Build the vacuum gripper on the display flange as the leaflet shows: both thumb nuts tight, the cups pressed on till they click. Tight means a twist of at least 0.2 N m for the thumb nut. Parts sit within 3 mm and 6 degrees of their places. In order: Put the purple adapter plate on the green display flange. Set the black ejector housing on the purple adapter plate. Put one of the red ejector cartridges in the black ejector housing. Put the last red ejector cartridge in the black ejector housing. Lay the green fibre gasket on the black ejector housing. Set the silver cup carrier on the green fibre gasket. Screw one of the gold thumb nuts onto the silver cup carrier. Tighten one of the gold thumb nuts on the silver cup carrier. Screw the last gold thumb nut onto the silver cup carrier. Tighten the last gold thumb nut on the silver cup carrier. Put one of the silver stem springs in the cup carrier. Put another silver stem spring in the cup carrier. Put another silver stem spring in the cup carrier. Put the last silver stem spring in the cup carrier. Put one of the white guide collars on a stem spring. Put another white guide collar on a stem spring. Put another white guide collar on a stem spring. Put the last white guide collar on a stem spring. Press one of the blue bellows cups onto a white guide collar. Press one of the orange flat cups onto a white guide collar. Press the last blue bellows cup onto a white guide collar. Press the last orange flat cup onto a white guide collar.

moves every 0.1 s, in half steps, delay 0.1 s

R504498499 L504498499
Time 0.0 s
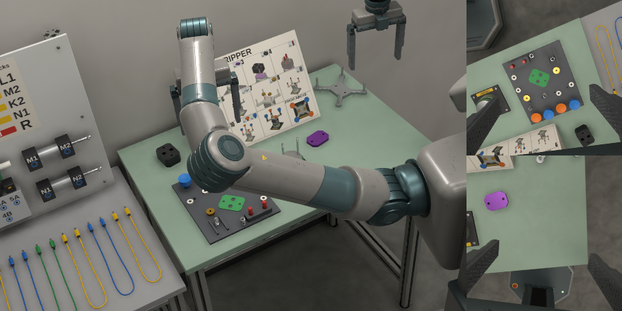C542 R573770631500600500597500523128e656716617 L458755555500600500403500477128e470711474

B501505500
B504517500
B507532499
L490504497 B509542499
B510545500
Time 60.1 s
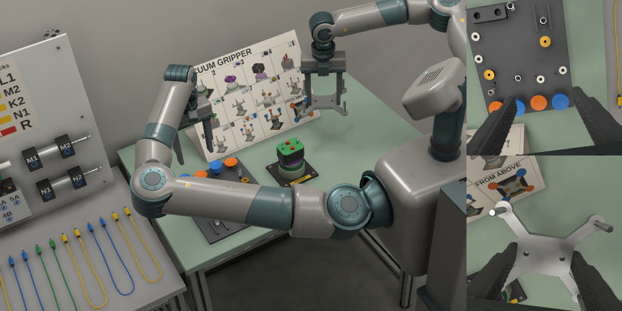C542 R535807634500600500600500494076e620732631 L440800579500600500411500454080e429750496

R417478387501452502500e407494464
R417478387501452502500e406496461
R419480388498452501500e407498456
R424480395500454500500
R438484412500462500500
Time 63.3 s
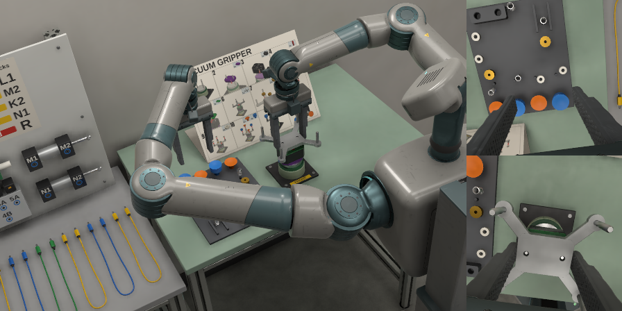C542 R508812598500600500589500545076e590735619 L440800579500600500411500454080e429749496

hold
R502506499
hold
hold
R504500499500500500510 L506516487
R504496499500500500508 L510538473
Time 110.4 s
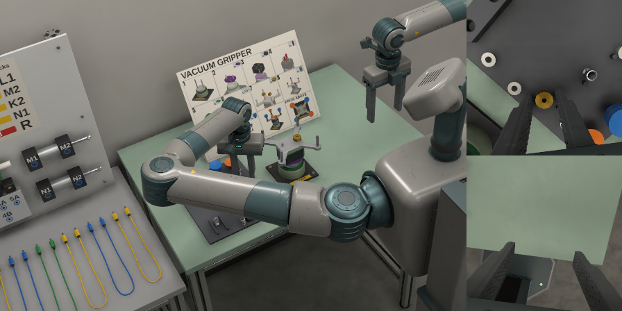C542 R577800608500600500589500545084e659728631 L472838589500600500401500517034e430761515

hold
hold
hold
hold
hold
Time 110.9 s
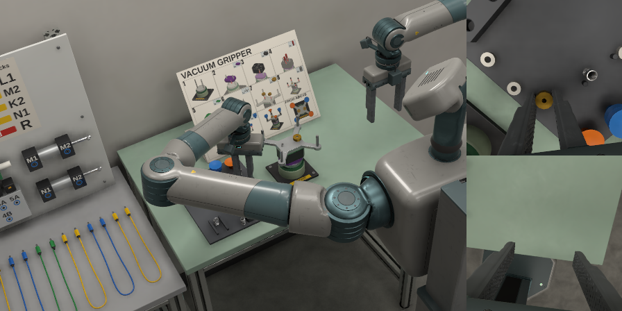C542 R577800608500600500589500545084e659728631 L472839589500600500401500517023e430761516

L502492499
L504470499
L506442500500498500500
L515414501500490500500
L527398505500478500500
L541404507500454500500e515448526
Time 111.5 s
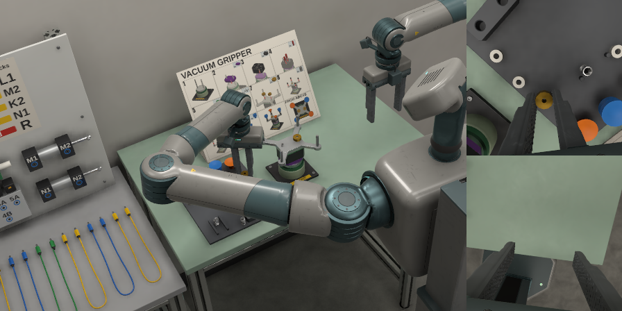C542 R577800608500600500589500545084e659728631 L473830589500600500401500514023e430758515

L548416511500432500500e517448532
L555432511498416501500e523448541
L561440513500408500500
L566444513500406500500
L568444514500404500500
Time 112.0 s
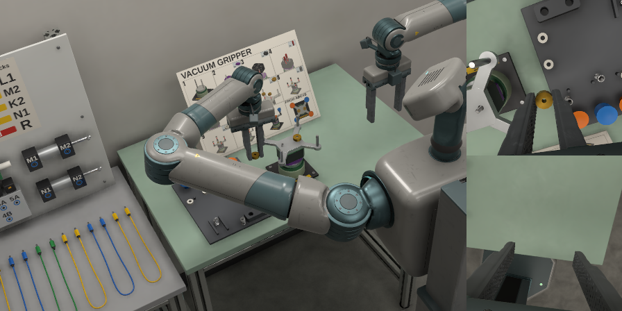C542 R577800608500600500589500545084e659728631 L483815591500600500406500465023e434748521

L566444513500406500500
L564448514499412498500e531450542
L553456511500426500500
L541466507500444500500
L527480504500466500500
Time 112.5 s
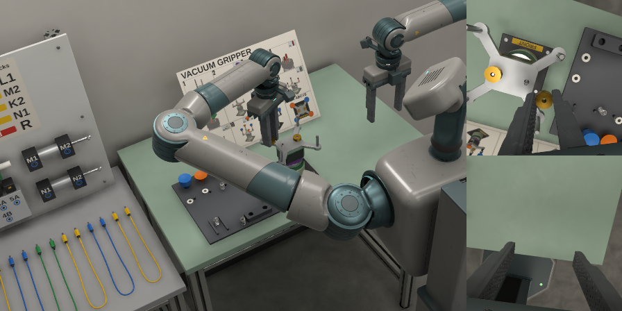C542 R577800608500600500589500545084e659728631 L495805594500600500442500418023e439738529

L515488501502482499500
hold
hold
hold
hold
L515500501
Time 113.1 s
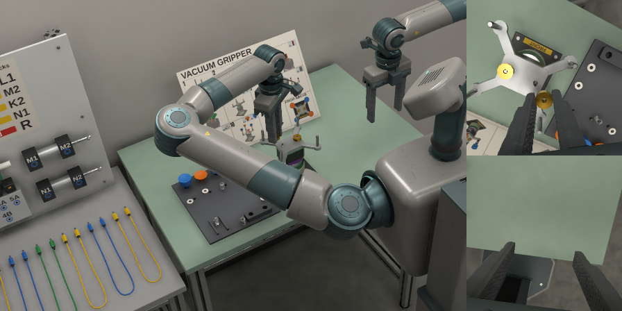C542 R577800608500600500589500545084e659728631 L497803595500600500452500412023e441736531

L527504505
L532510506
L525514506
L515518501
L508518499
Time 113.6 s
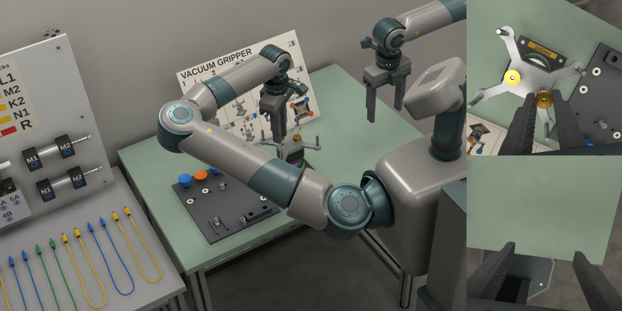C542 R577800608500600500589500545084e659728631 L501804596500600500452500412023e443736534

L503518497
L501518497
L501518497
L502518499
L502512499
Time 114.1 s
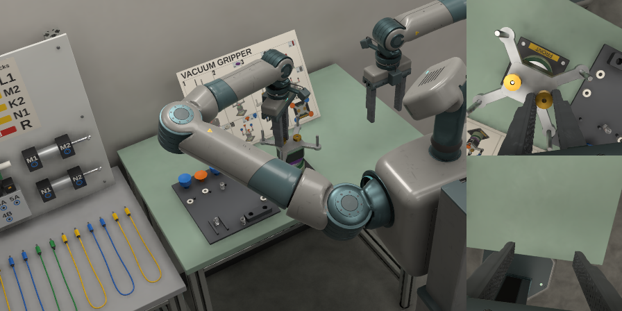C542 R577800608500600500589500545084e659728631 L502809596500600500452500412023e442738535

hold
L502500499500500500500
L502500499
hold
hold
L502500499500544500500
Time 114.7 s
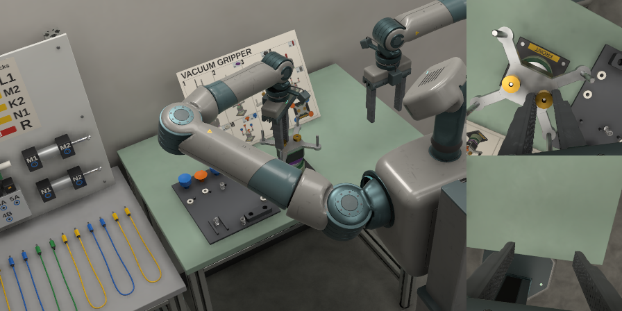C542 R577800608500600500589500545084e659728631 L502810596500600500452500412023e442738535

L502500499500588500500e498516507
L502500499500624500500
L502500499500636500500
L502500499500640500500e496524508
L502500499500642500500
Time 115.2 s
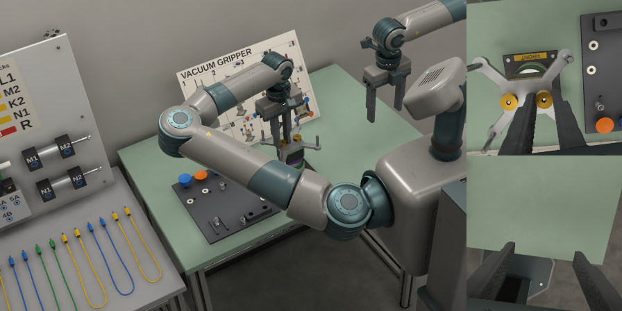C542 R577800608500600500589500545084e659728631 L502810596500600500409500458023e442741536

L499500498500644500500
L499500498500644500500e499524509
L499500498500642500500
L499500498500642500500
L499500498500642500500e498522507
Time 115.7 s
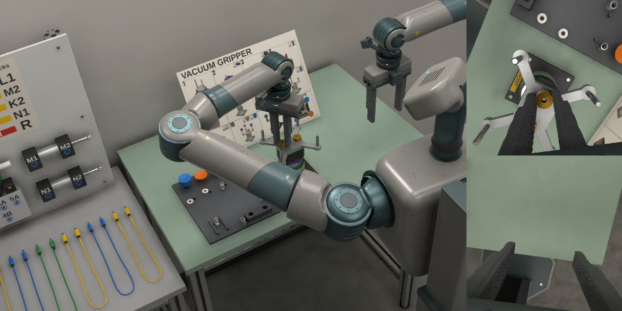C542 R577800608500600500589500545084e659728631 L502810596500600500415500553023e441746537

L497500499500642500500
L498500501500642500500
L498500501500642500500
L498500501502642499500e500518506
L500500500502642499500
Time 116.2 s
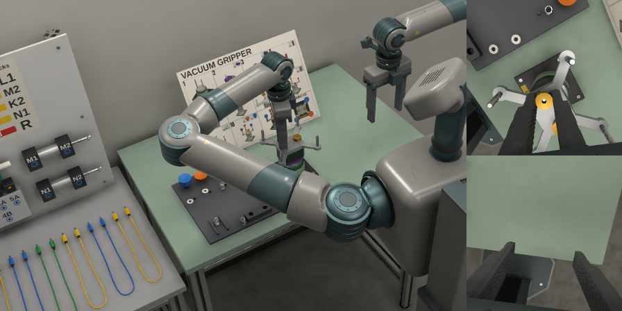C542 R577800608500600500589500545084e659728631 L502810596500600499498501600023e440750538

L500500500502642499500
L500500500502642499500
L500500500502642499500
L500500500502642499500e499518504
L500500500502642499500
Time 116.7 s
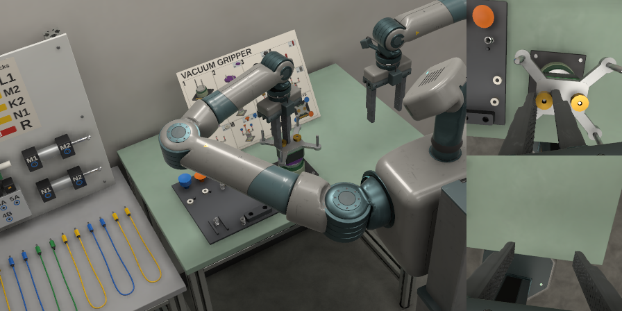C542 R577800608500600500589500545084e659728631 L502810596500600499582501557023e440754540

L500500500502642499500
L500500500501642497500
L500498500501636497500e499518503
L500498500501598497500
L500498500500556500500
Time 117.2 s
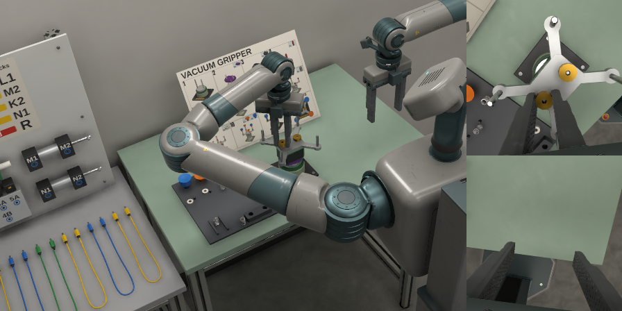C542 R577800608500600500589500545084e659728631 L502810596500600500594500465023e440758540

hold
L500498500500506500500
hold
hold
L500498500500500500510
hold
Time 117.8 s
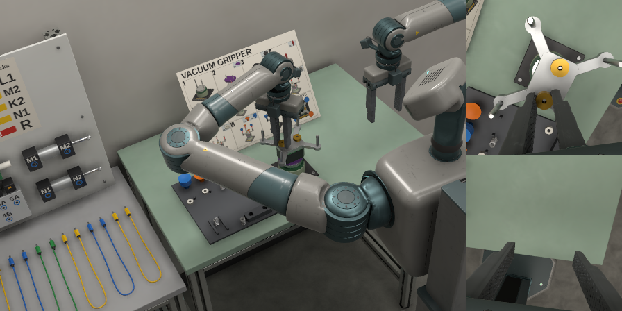C542 R577800608500600500589500545084e659728631 L502810596500600500587500450022e440758540

hold
hold
L501498497500476500500
L501498497500434500500
L502498499500394500500
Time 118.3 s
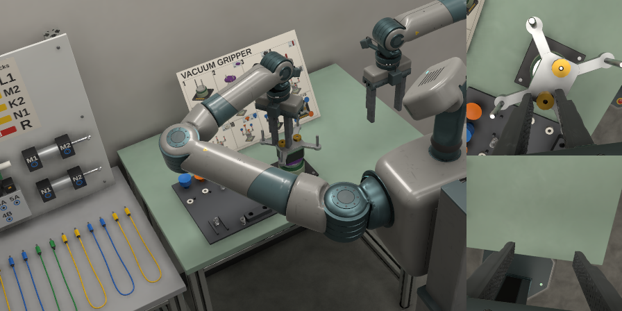C542 R577800608500600500589500545084e659728631 L502810596500600500588500452032e440758540

L502498499501370502500
L502498499501362502500e501482497
L502498499501360502500
L501498497500358500500
L501498497500358500500e501480496
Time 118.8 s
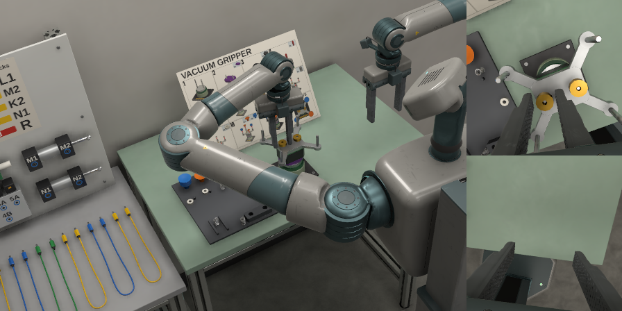C542 R577800608500600500589500545084e659728631 L502810596500600500595500532032e440756540

L501498497500358500500
L501498497500358500500
L501498497500360500500
L502498499500360500500e503480497
L502498499500360500500
